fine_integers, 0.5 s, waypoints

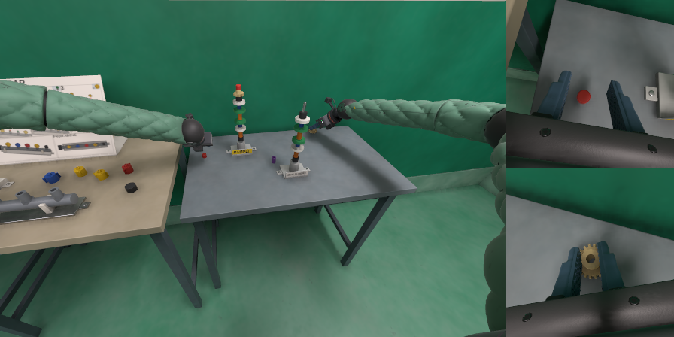R 1015 -502 48, 61 36 -71, 50 -87 0, 20. L 912 74 67, 70 -5 -71, -7 -100 0, 45. Camera 149 -19 545, 76 -14 -64, -18 -98 0
101470,-50238,4757,-26376,-7054,-10921,2034,91204,7372,6674,28754,-979,11873,4451

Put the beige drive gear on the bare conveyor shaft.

95710,-45985,15006,-26095,-7538,-10825,918,91134,7424,6752,28750,-975,11876,4451
